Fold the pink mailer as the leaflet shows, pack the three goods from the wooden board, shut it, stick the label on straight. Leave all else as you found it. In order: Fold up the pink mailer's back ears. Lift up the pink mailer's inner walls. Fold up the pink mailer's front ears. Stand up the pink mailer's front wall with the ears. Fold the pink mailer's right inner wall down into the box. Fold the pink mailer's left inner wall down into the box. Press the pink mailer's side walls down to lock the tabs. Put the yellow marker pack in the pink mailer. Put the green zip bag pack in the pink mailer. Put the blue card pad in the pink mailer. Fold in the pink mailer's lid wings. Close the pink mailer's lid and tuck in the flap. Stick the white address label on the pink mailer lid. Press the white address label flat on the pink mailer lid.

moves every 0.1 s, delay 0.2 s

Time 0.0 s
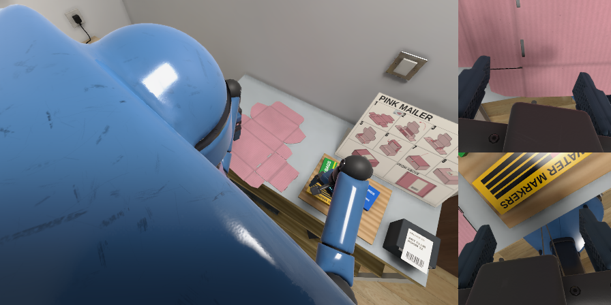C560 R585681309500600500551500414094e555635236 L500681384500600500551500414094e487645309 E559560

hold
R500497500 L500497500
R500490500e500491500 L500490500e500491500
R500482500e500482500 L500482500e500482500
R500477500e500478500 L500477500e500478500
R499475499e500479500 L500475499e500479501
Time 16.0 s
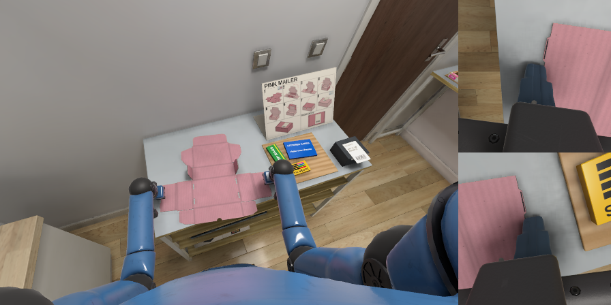C556 R548717357498597526599498514000e550649262 L419717337494597525599502515000e441649246 E492556

R498492500498500515500 L503491500502500485500
R496491499498500518500 L504490501503500482500
R495490499497500519500 L505490501503500481500
R493491499497500518500 L507491501503500482500
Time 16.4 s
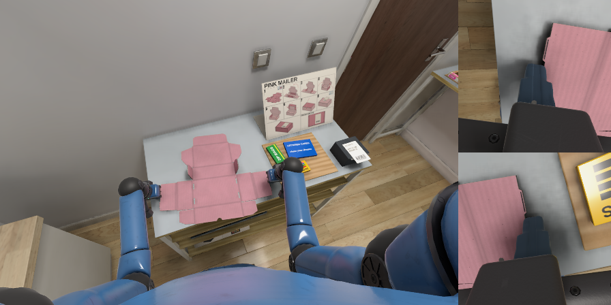C556 R547713357479595523597518514000e552649264 L420713338514595528597481514000e439649247 E492556

R491493499498500517500 L509493501502500483500
R489494499498500515500 L512494502502500485500
R486494498498499513500 L514494502502500487500
R484494498498500510500 L516494502501500489500
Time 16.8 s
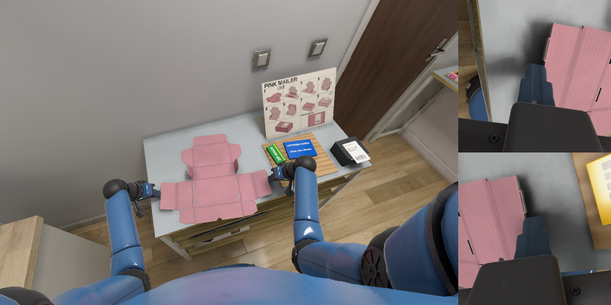C556 R545710357456588520590542513000e554649267 L422710338536588532590458513000e437649249 E492556

R485492498498500508500 L514491503501500492500
R483487497499500506500 L515487502501500495500
R481482496 L518483502501500497500
R477478496 L523478503
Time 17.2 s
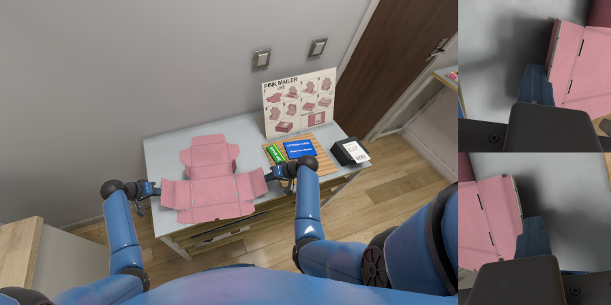C556 R539706355447583518585552512000e554648267 L427706339546583533585448513000e436649249 E492556

R473475496 L528474503500500500500
R468476495500500500500 L533475504500500501500
R463480495500500499500 L537480506500500501500
R461486495 L539486506500500501500
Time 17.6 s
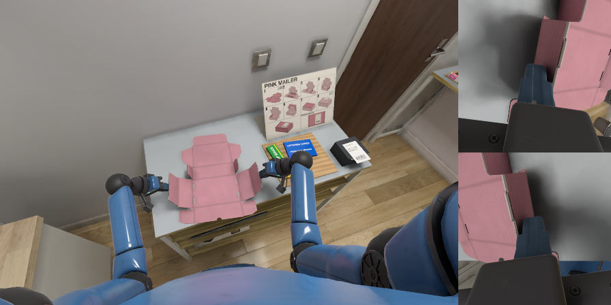C556 R527695354446582518584552512000e552649263 L440695341546582533584448513000e440649246 E492556

R459492494500499499500 L540492507500500501500
R461498494501499497500 L539499506500500502500
R463504494501500497500 L537504506500500503500
R467508495501500496500 L533508505499501504500
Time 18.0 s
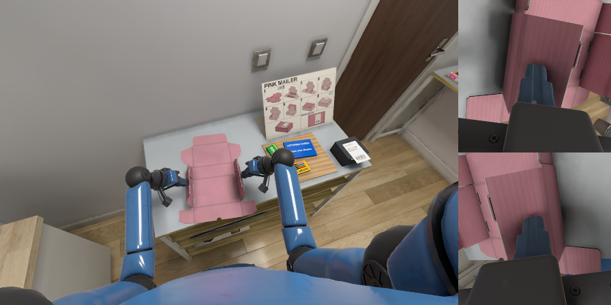C556 R510691351449584519586549513000e549650261 L457691343543584533586450513000e442650245 E492556

R474510497500500496500 L527509504499500504500
R488505499500500498500 L513505502500500502500
R503499501 L497499499
R522492503500500501500 L477492496500500499500
